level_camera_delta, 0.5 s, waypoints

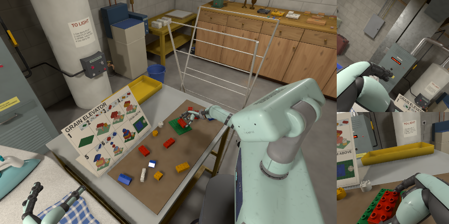R 78 848 833, -71 57 -41, -51 0 86, 40, tips 13 2 105, 13 73 105, 5 37 53. L -240 397 193, 7 13 99, 100 -3 -7, 81, tips 13 10 103, 18 -89 104, 3 -89 105. Base. Camera 893, -1 68 74, 100 1 0

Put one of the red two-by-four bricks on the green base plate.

R486503488500500500485t501516500i501486500m500500500 L500500500500500500500 B500500500
